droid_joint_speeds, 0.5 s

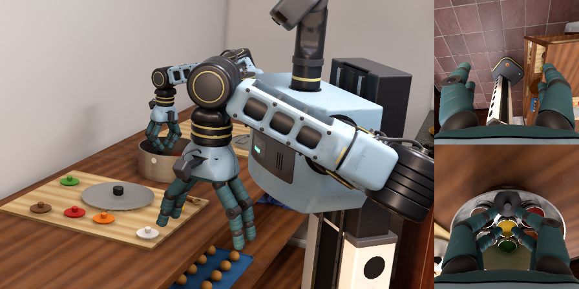R joints 79 115 -104 59 106 -72 109, 103 -763 859, 0 0 -100, -98 -21 0, 25, tips 19 -21 130, 19 20 130, -19 15 129, -19 -15 129. L joints 124 73 -97 107 -72 112 -15, 402 347 1108, -1 0 -100, 63 -78 0, 112, tips 19 66 131, 19 -66 131, -19 -66 131, -19 66 131. Torso joints 665. Base. Camera 765 1210 1536, -38 -87 -30, -92 38 6

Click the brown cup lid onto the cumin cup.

[-0.17, 0.01, 0.42, 0.64, -0.19, -0.15, 0.21, 0.73, 0.000, 0.000, 0.000, 0.000, 0.000, 0.000, 0.000, 0.003, 0.001, 0.000, -0.006, 0.002, 0.00, 0.00, 0.00, 0.00, 0.00, 0.00, 0.00, 0.00, 0.000, 0.000, 0.000, 0.000, 0.000, 0.000, 0.000, 0.000, 0.000, 0.000, 0.000, 0.000, 0.000, 0.000, 0.000, 0.000]
